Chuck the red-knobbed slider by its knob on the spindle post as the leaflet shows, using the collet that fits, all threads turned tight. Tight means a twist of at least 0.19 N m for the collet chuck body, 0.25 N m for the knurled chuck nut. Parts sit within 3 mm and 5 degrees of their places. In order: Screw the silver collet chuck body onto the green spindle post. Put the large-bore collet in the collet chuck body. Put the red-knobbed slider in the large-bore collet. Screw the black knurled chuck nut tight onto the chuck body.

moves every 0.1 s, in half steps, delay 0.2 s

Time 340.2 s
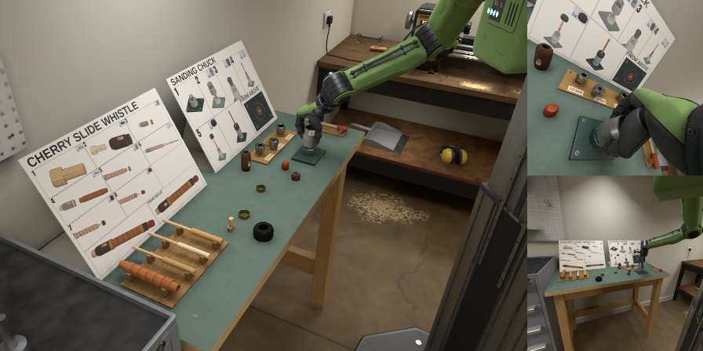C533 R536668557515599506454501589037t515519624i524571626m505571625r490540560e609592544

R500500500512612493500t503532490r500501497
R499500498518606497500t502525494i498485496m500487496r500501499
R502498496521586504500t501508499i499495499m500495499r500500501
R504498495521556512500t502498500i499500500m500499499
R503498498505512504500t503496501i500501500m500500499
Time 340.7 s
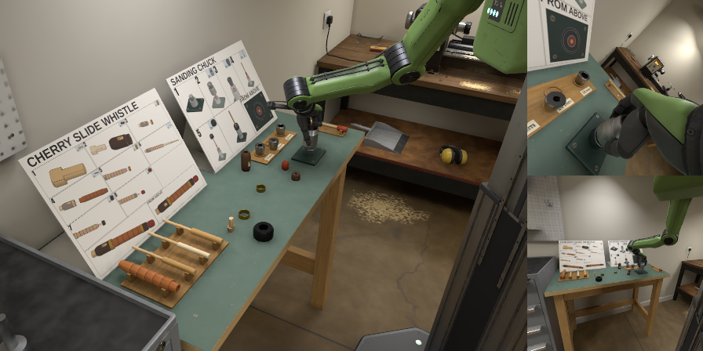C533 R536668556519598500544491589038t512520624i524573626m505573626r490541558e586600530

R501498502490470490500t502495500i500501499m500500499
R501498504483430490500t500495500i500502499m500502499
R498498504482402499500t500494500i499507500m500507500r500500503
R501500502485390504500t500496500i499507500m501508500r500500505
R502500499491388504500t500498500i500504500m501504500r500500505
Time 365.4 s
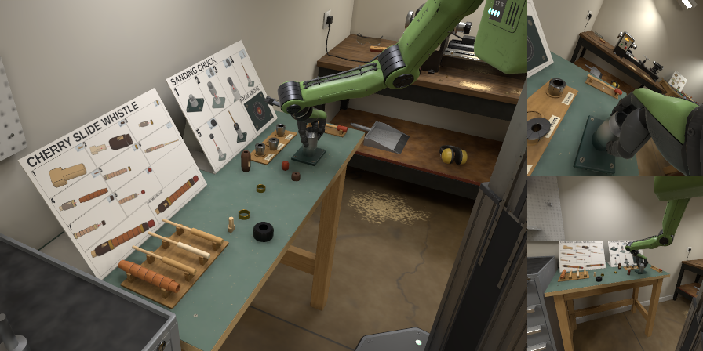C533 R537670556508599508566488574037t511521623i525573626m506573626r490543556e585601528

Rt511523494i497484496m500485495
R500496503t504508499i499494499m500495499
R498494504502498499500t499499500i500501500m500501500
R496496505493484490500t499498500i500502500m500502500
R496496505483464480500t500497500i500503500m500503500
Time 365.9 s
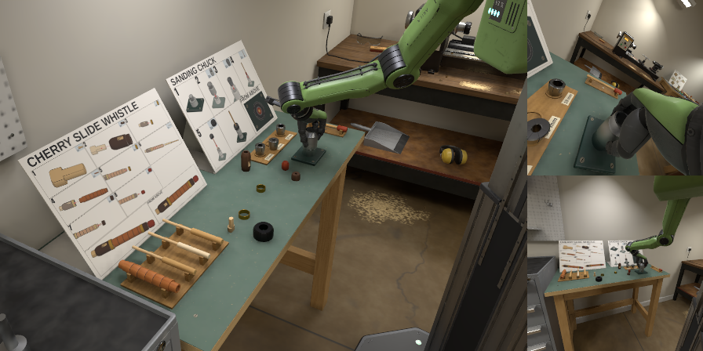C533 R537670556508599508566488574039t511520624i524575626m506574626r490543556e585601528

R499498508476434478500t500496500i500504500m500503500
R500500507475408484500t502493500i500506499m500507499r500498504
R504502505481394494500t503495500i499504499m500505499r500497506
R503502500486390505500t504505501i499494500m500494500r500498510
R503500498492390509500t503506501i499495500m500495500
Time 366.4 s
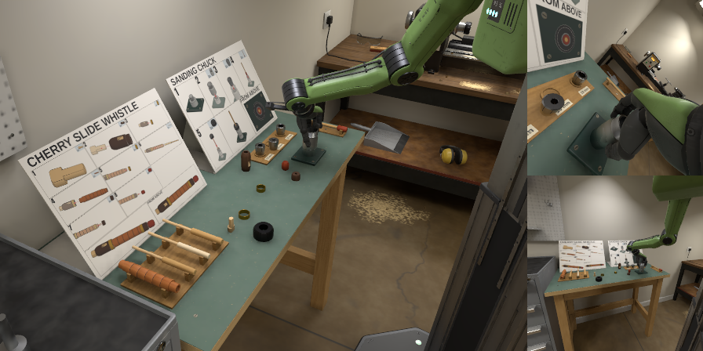C533 R536670557521598499518497598052t512514624i524581626m506581626r490542558e596599535

R502500496495388506500t501501501i500495500m500495500r500500504
R500502497498388504500i500494500m500494500
R500502497502392503500i500495500
R499500496504410502500i500495500m500494500
R501500494504436502500i500500499m500494500
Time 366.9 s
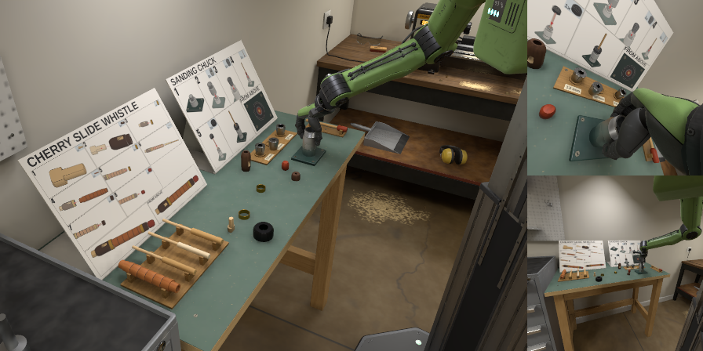C533 R537670557512599511427502568043t515515625i524574626m506573626r490540566e615586550

R500500497501478502500t501508499i500496499m500496498
R502500499498516501500t501520496i499490498m500491496r500500497
R500502500496548501500t503531492i498484497m500485494
R500500500496564501500t504533491i498483496m500483494r500500497
R500500500497560500500t507533490i498482495m500482493r500500497
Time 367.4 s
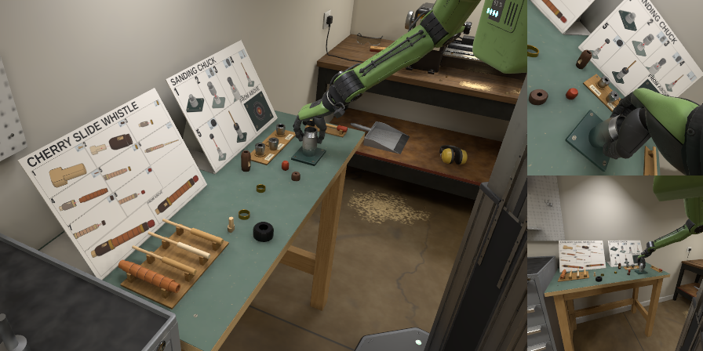C533 R536670557508599515411500546038t513518624i524572625m506570625r490540565e616584551

R500500500500546500500t511533490r500500497
R502500499500526500500t513534490r500500497
R502500496500512500500t514534490m498483494r500500497
hold
Rt516534490r500501498
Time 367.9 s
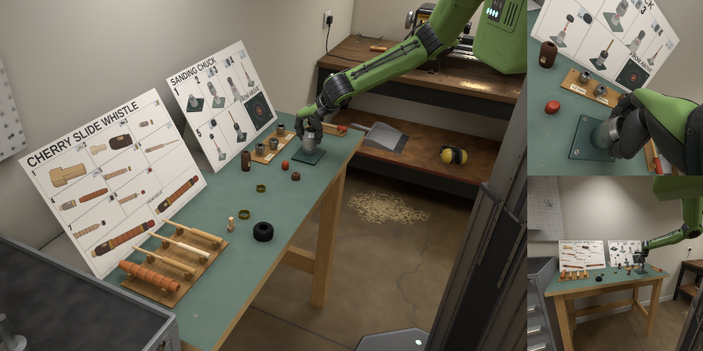C533 R536670557512599509434502575036t508518624i526569625m507569625r490540560e613589547

hold
Rt518535489i495484495r500501498
R501500494
R500500490
Rt519535489i496483495r500502499
hold
Rt520535489i496482495
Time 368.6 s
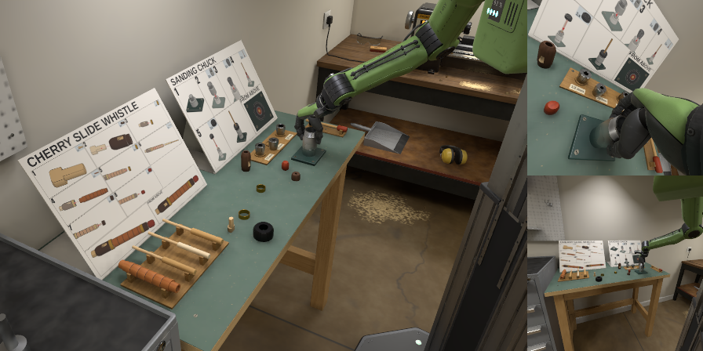C533 R536670557512599509434502575036t508519624i525570625m506569625r490541556e613589547

hold
Rt514525494i497487497m500488496
R500498493t505507499i499496499m500496499
R500492493t500499500i500501500m500501500
R498480494503504500500t500498500i500502500m500502500
R498462497507504502500t500497500i500503500m500503500
R496430501511504504500t501496500i500504500m500504500
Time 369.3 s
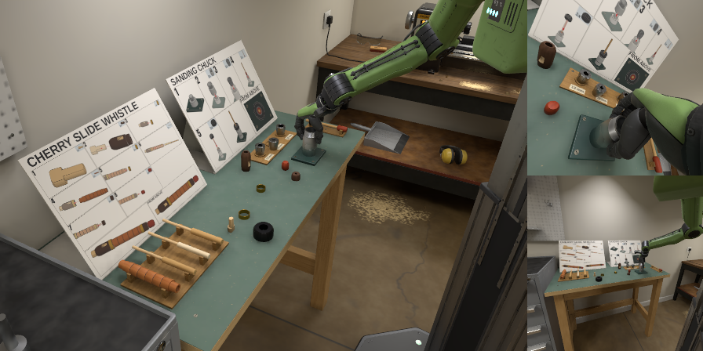C533 R536669557512599509434501576040t508517624i525572625m506571626r490543555e613588548

R490416513515510506500t503500500i500501500m500503500r500498504
R465442546516528508500t504503500i499499500r500497506
R443480580513550510500t505505500i499499500r500498507
R435512594506564511500r500499506
R441526592501568512500r500500504
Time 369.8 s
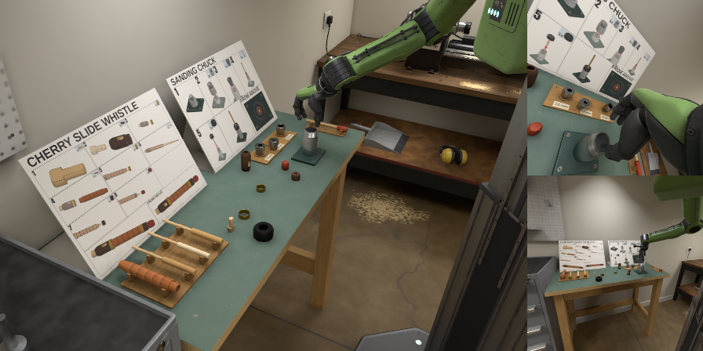C533 R531654563509598518446490584044t511516624i524574625m506575626r490541560e606584552

R452522586498568511500t501501500r500500503
R462516579498564511500t501501500
R473524558494550509500
R485540536493534508500
R498544517492516506500
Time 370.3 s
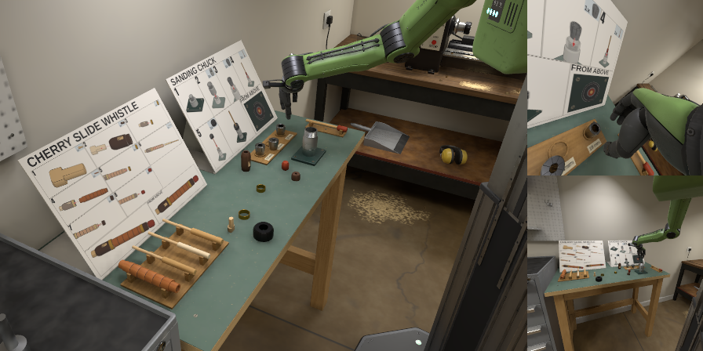C533 R517659585508599511502488599041t515519624i524574625m506575626r490540566e581590541

R504538505496504505500
R504522499
hold
hold
hold
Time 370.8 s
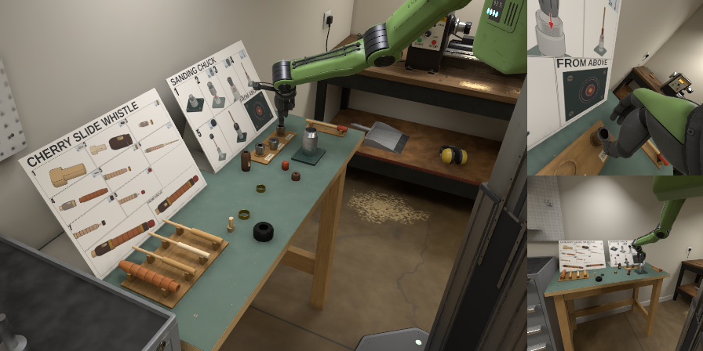C533 R516668588505600505513494599041t515519624i524574625m506575626r490540566e576591538

R498508501500500500500
R498518501498502501500
R497526500495502504500
R496530501496500505500t500504500i500496500m501495499
R497528500495498504500i500495500
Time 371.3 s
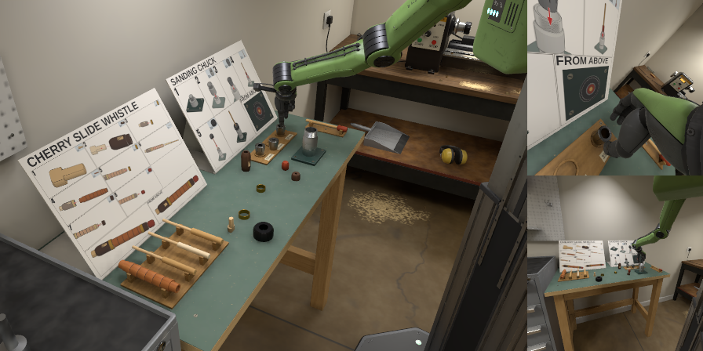C533 R516670588504600504513496599041t515519624i524574625m506575626r490540566e574591537

R497520500t500504500m500495500
Rt500504500i500495500m500496500
R500502500501500502500i499500500m500496500
Rt500504500i500501500m500495500
R500500500t500504500i500502500m500495500
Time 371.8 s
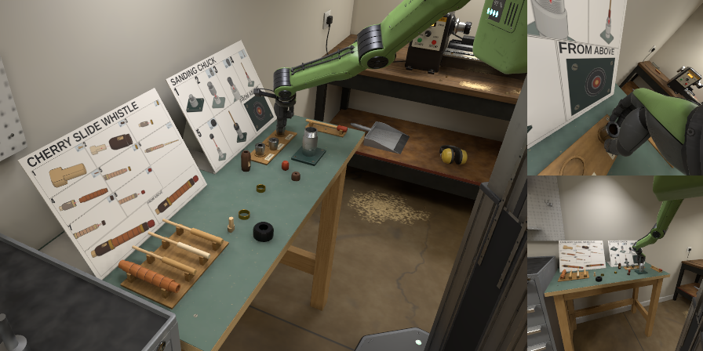C533 R515675588502600501513499599029t515524624i524568625m506568625r490540566e571591535

Rt500501500i500499500m499500500
Rt500507498i500495499m500498498r500500499
Rt501514496i499492498m500494497r500500497
Rt501518495i499491498m500491497
R500498500t501512497i499494499m500493498r500500497
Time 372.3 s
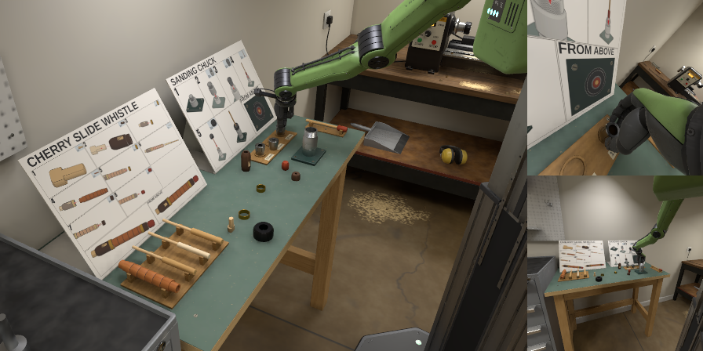C533 R515676588501600501513499599025t515527624i524568625m506566625r490541565e571591535

R498484501503500498500t501512497i499493499r500500497
R498468501506500495500
R498448501511498494500t501513497r500500497
R503436498515494496500t501514496i499493498m500493497
R512444489516478505500t501516496i499492498m499492497r500501497
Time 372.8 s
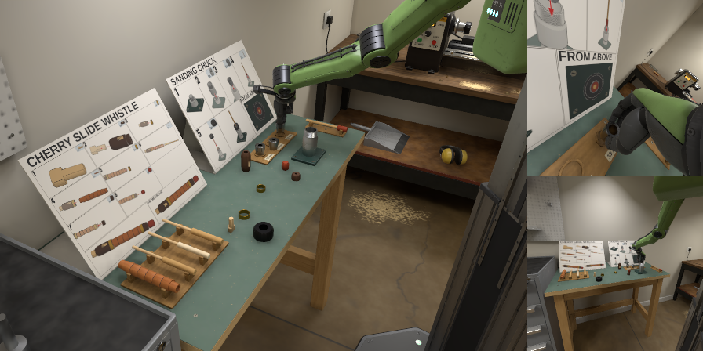C533 R515669588503600505512495599024t515527624i524567625m506566625r490541560e574591537

R523462478516460511500t502518495i499491498m499491497
R534474459511446514500t502519494i499491497r500501498
R539472446505436514500t502520494i498489497m500489496r500501498
R543462435502430506500
R544450429503428498500
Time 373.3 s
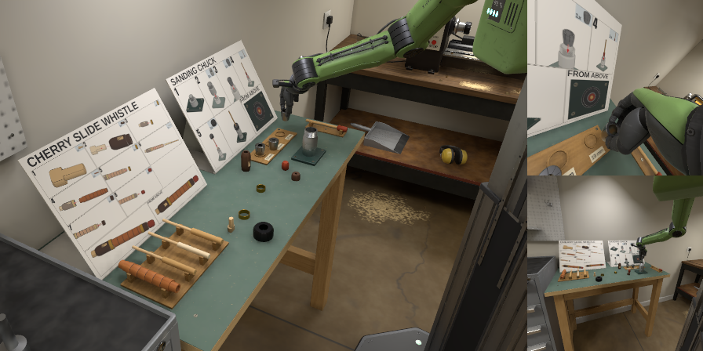C533 R521658582491599514477484596023t515528624i524567625m506565625r490542557e600585552

R539448428503432490500
R534452432502438483500e476366568
R535468434500444480500e443368550
R540496427494448475500e440400530
R539518436489456478500e467448512
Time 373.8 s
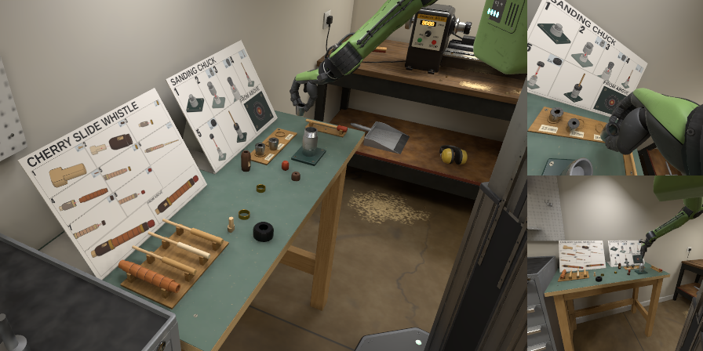C533 R531645565493599511427487567023t515528624i524567625m506565625r490542556e602552570

R525526466486474488500e504494502
R511524492488490497500e520514497
R502514503493498500500e513512498
Re503502500
hold
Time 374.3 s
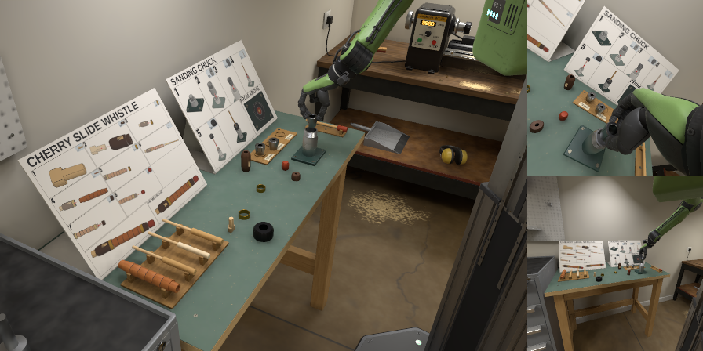C533 R537651556501600502414500550023t515528624i524567625m506565625r490542556e602549570

hold
hold
hold
R501500502
R500500503
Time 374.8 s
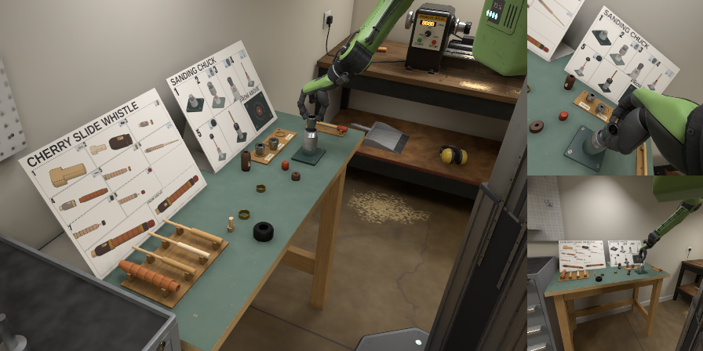C533 R537650556500600502414500550023t515528624i524567625m506565625r490542556e602549570

hold
R500498500
hold
hold
R500500500498502501500
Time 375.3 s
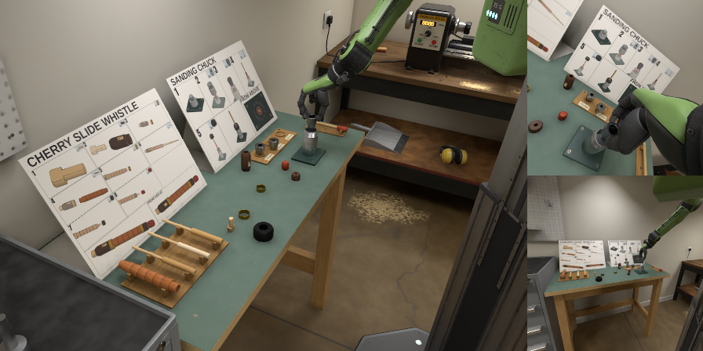C533 R537650557501600501414500550023t515528624i524567625m506565625r490542556e601548571

R500504500497506502500
R501510502497502502500
R503518500498494501500
R500520500498488501500
R499520498498486501500
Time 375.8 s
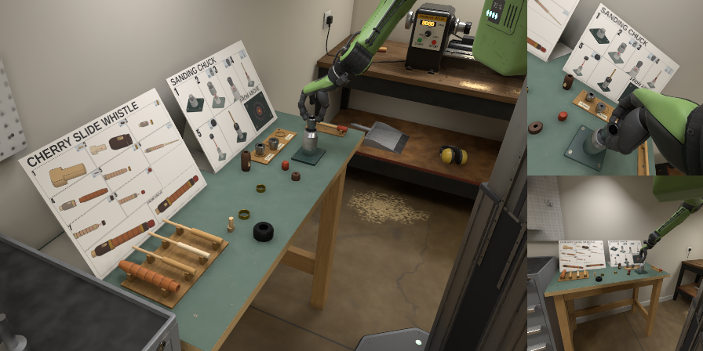C533 R537653557500600500414500551023t515528624i524567625m506565625r490542556e605552570

R499520498500486500500
R499518498500486500500
R499514498500486500500t501520494m500490497r499501500
R500512500500488500500t500518494i499490497m500491497
R499508498500492500500t500508498i499496499m500496499r500501500
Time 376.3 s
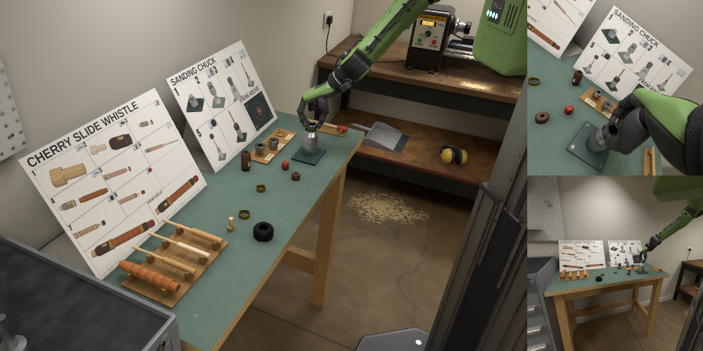C533 R537658557500600499408500539023t515528624i524567625m506565625r490543556e610558568

R500506500t501500500i500501500m500500499r501499500
R500502500500500500500t501498500i500502500m500502500
Rt500497500i500503500m500503500
Rt500497500i500504500m500504500
Rt500494500i500507500m500509500r500499503
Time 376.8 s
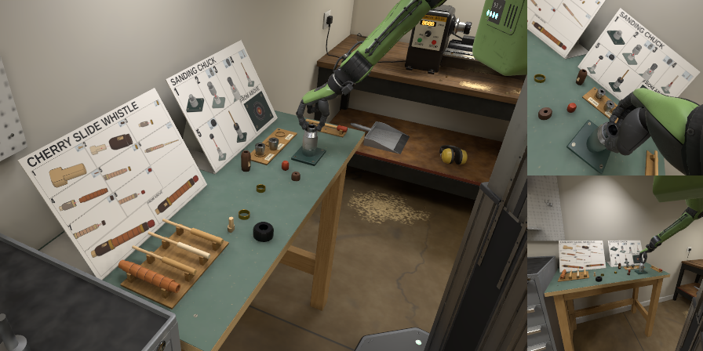C533 R537659557499600499407500536028t515525624i524569625m506567625r490542556e611560567

Ri500505500m500509500r500499505
Rt500496500m500505500r500499508
hold
R500492500502500499500r500499505
R498478504505502496500t500502500i500499500m500499500
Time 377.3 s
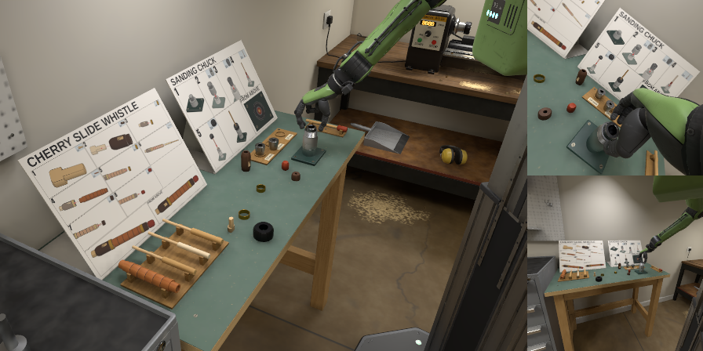C533 R537659557499600499407500536042t515519624i524575625m506576625r490541563e611560567

R496462515511514494500t500505500i500495500m500496500
R496452528518528497500
R504468555518550504500t500504500i500495500m500496500
R515502586516572515500t500503500i500495500m500496500
R527532602513588520500t500503500m500496500
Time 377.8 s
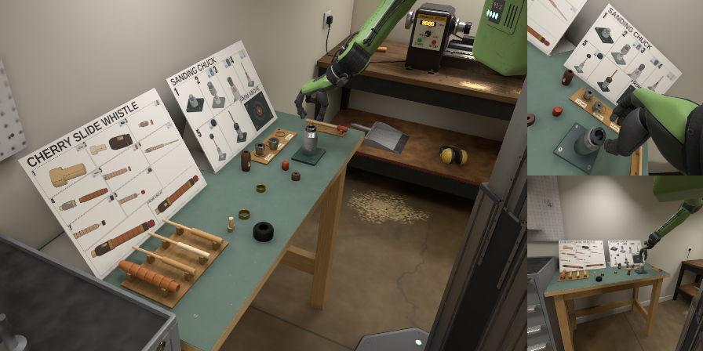C533 R536651563501600509416496554033t515523624i524570625m506572625r491540566e602550570

R531546594510594517500t500503500m500496500
R528542587515594514500t500504500i500498500m500499500
R520528583517594510500t500499500i500499500
R521512582521594504500t500503500i500498500m500498500
R531502577521592502500t499500500i500501500m500499500
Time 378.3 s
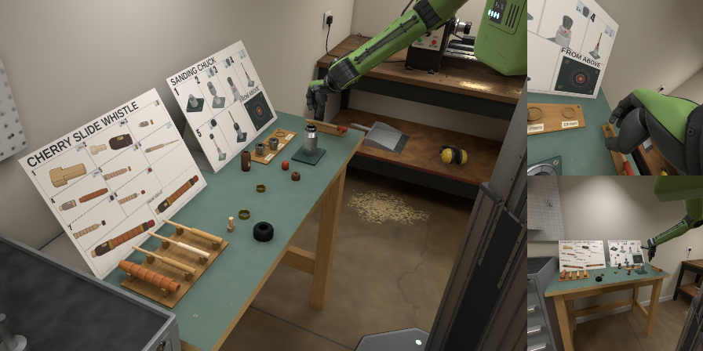C533 R543660588500598522483478596024t515528624i524566625m506568625r491540566e610578557

R536510561516580501500i500501500
R536526541508564501500t500499500
R524536519500540503500
R511538504495516504500
R504528499
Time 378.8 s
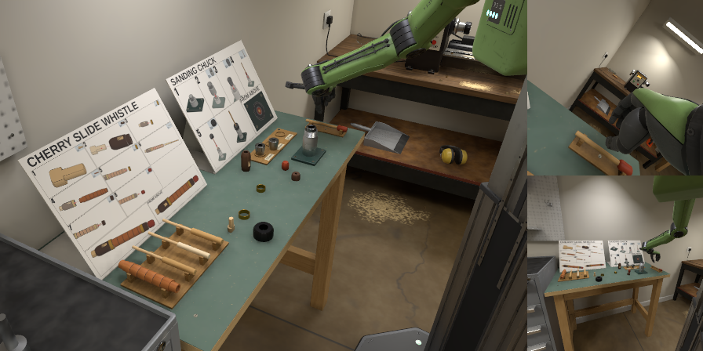C533 R551665602515595527543469585024t515527624i524566625m506567625r491540566e594590547

hold
R502502499500500500500
R500500500
R500500500500500500500
hold
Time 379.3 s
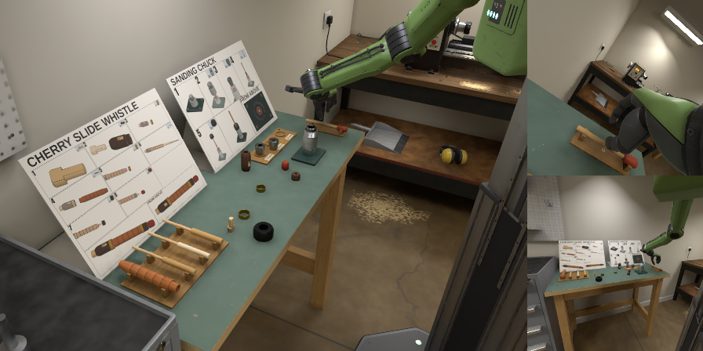C533 R551669602514596525544471585024t515527624i524566625m506567625r491540566e592591545

R500506500498500501500
R500518500497500502500
R500530500494500505500
R498540501492500506500t500501500i500499500m500499500
R500538500492500506500t500505500i500495500m500496500
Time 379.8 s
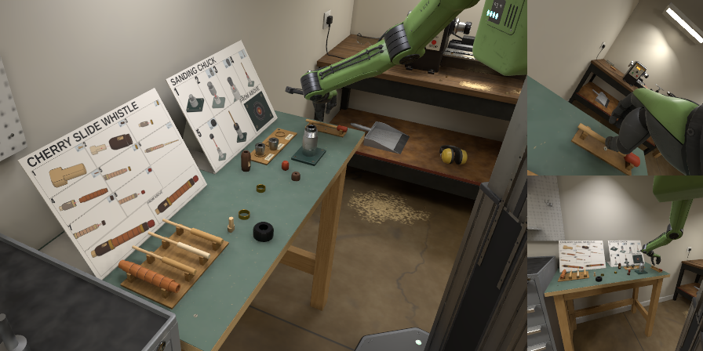C533 R551672602513597523545474586024t515527624i524566625m506567625r491540566e591592544

R500530500494498505500
R500516500t500504500i500495500m500496500
R500506500498500501500t500504500i500495500m500496500
Rt500504500i500495500m500496500
R502500499t500504500i500495500m500496500
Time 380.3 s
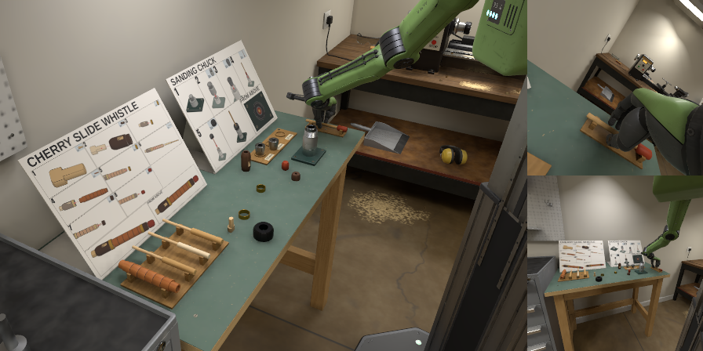C533 R551679602510598518545479587013t515533624i524560625m506562625r491540566e588593541

Rt500504500i500495500m500496500
Rt500499500i500499500m500496500
Rm500498500
Rt500507498i498495498m500498499
Rt501516495i498490497m500494497r500500498
Rt502523492i497487496m500491495r500500497
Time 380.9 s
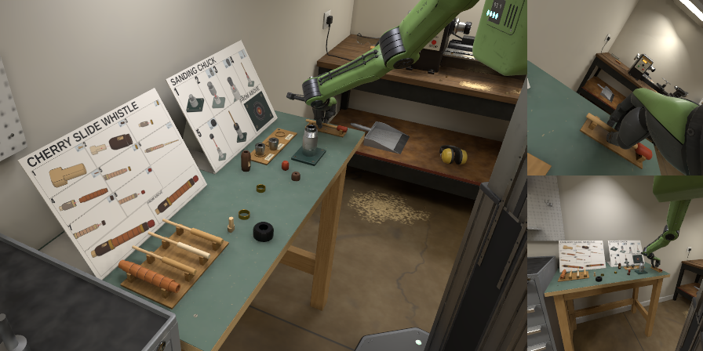C533 R551679602510598518545479587008t515534625i524557626m506557626r491540566e588593541

Rt502521492i498488495
Ri497487495m499490495r500500497
R500496500r500500497
R498484501503500498500
R496464505508498497500r500500497
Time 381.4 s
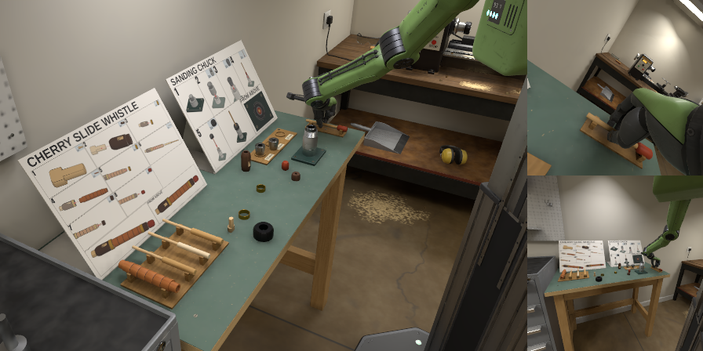C533 R551679602510598518545479587004t515537624i524556626m506556625r491540562e588593541

R492442516512488496500
R483430530513472498500t503521492m500491496r500501497
R465436546508446504500
R450448550502424509500
R442462533497416510500r499501499
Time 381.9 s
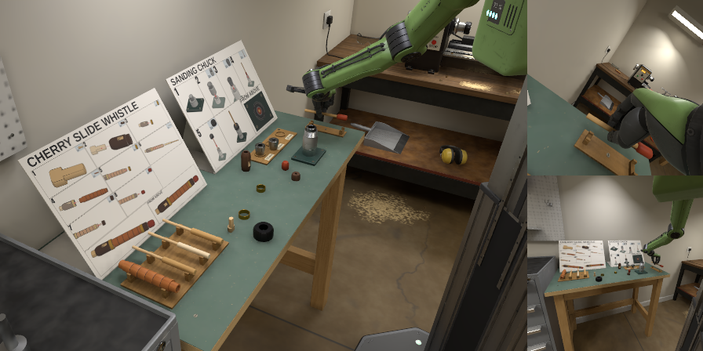C533 R548666607508596527532471590004t515537624i524555626m506556625r491541558e597586550

R442472509490416507500
R446480485486420508500
R453484470482426509500r500502499
R460488460476436511500
R469490458472444513500
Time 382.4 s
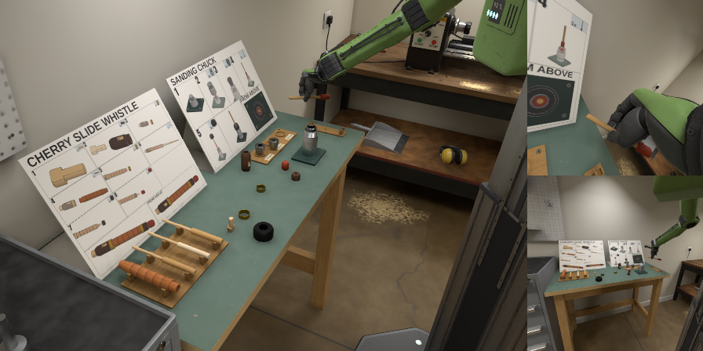C533 R533658610483597518466477591004t515537624i524555626m507556625r490542556e605569563

R477488462466452515500
R484484465463460518500
R489480466460468520500
R496476468460476520500
R498478471466482518500
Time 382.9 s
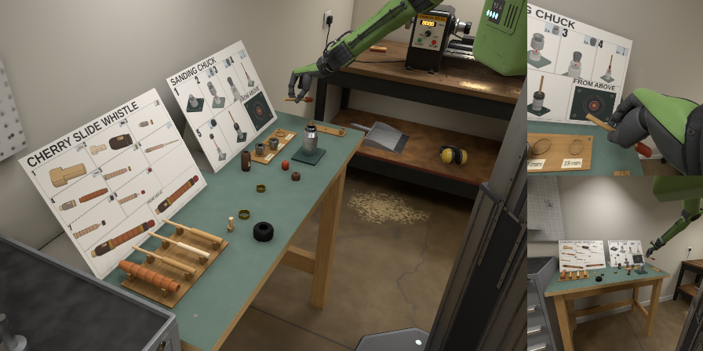C533 R526655599470594481431493572004t515537624i524555626m507557625r490544556e605562566

R500482473471488514500
R502484473474490512500
R504478469471488514500
R506470455460484520500
R511462442449482526500
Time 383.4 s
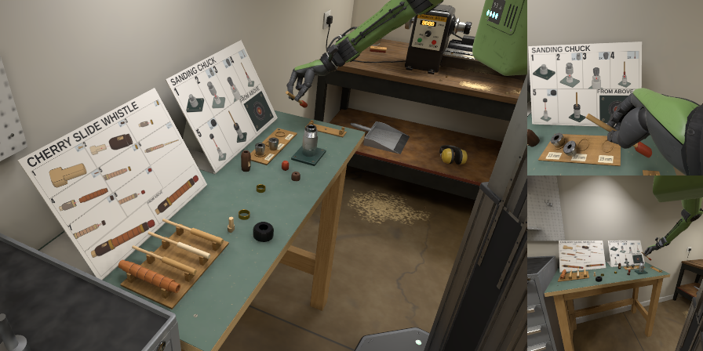C533 R526649590463579451421502562004t515537624i524555626m507557625r490544556e605564565

R515458431444480529500
R521454424441480532500
R527450422440478533500
R533452425441478534500
R539462428447480532500
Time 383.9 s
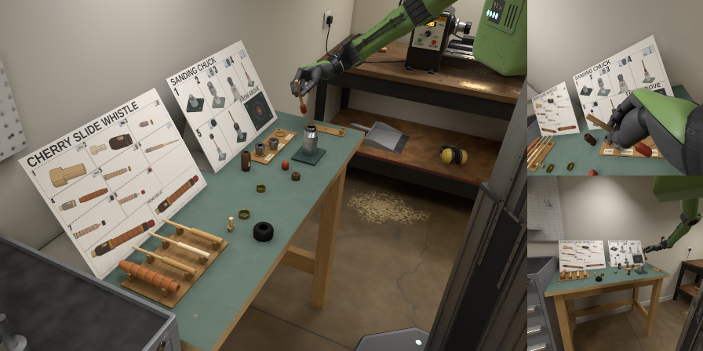C533 R529638573460538416411507545004t515537624i524555626m507557625r490544556e605575560

R537480440458486527500
R524504462479496516500
R508520481496504505500
R501516494
hold
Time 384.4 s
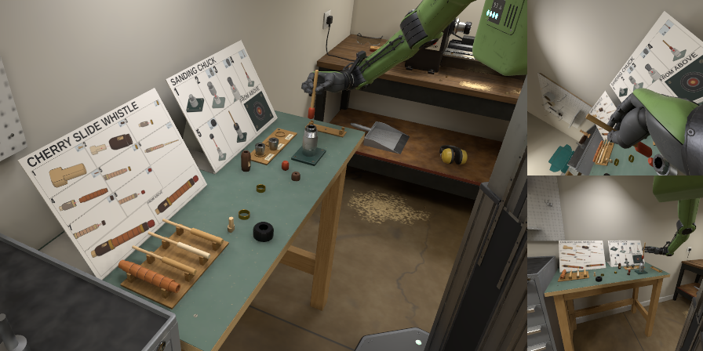C533 R537632558466499406406500534004t515537624i524555626m507557625r490544556e604585552

R500500500
hold
Rt504521491i498488495
hold
R500502500499500496500
R500506500498502491500
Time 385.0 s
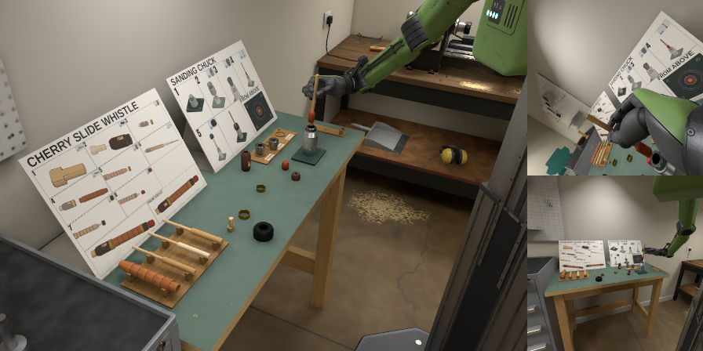C533 R537633558465500406406500535004t515537624i524555626m507557625r490544556e604585552

R500516500498506494500
R502526499500510497500
R503532498500514500500
R503532498500514500500
R502528499500512500500
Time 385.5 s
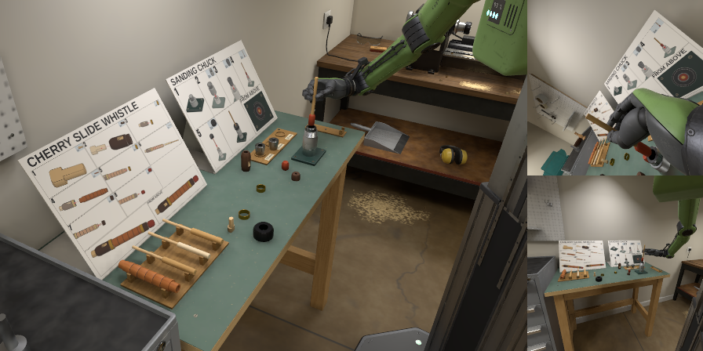C533 R537637558460501408408504540004t515537624i525555626m507557625r490544556e604588550

R502526499500512500500
R502522499500510500500
R500518497500508500500t504519493i497490496m499491496
R500512497t502509497i499495498m499496498
R500508497502502499500t500499500i500501500m500501500
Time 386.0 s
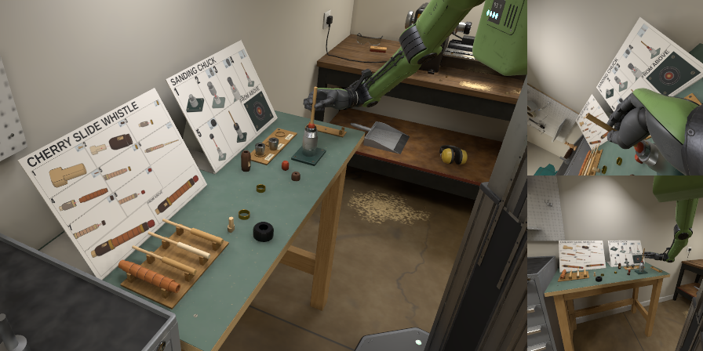C533 R538644558451500413413504549004t515537624i525555626m507557625r490544556e602592545

Rt500498500i500502500m500502500
Rt500497500i500503500m500503500
Rt500497500i500504500m500504500
Rt500491500i500511500m500509500r500498503
Rt500493500i499509500m500507500r500497506
